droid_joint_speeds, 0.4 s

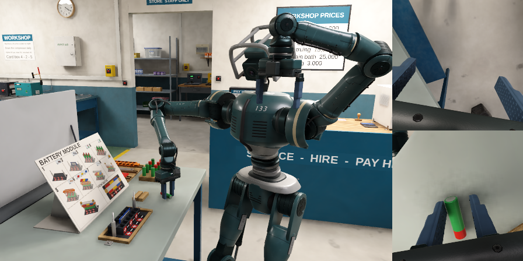R joints 90 62 -122 123 -110 63 -26, 338 -258 21, 1 0 -100, 100 4 1, 33. L joints -8 138 44 99 -36 104 -141, 330 255 494, 0 0 -100, 0 100 0, 110. Torso joints 455. Base. Camera 1078 711 610, -67 -71 -23, -73 68 1

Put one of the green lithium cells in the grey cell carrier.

[0.12, 0.01, 0.08, 0.06, 0.13, 0.32, 0.87, 0.70, 0.00, 0.00, 0.00, 0.00, 0.00, 0.00, 0.00, 0.00, 0.002, 0.000, 0.000, 0.000]
